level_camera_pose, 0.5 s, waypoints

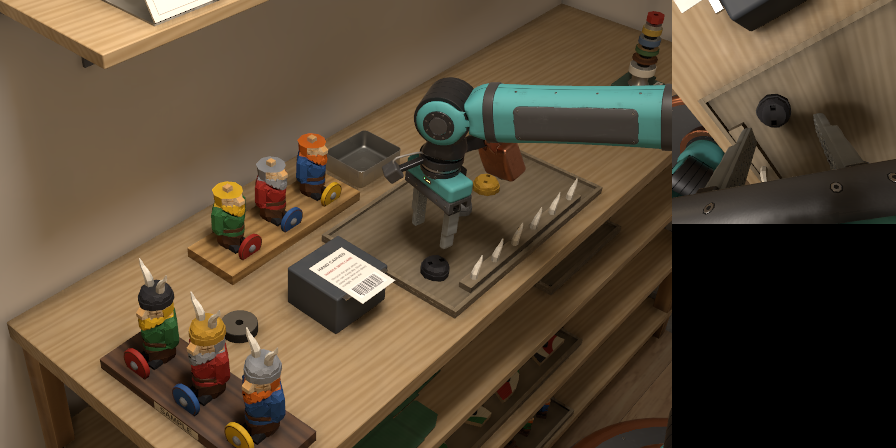R 190 952 1229, 0 100 0, -56 -1 83, 63. Base. Camera 1043, 2 61 79, 100 -3 0
R547738557500600500444499583063 B500500500

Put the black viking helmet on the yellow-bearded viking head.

R550745554500600500460500592063
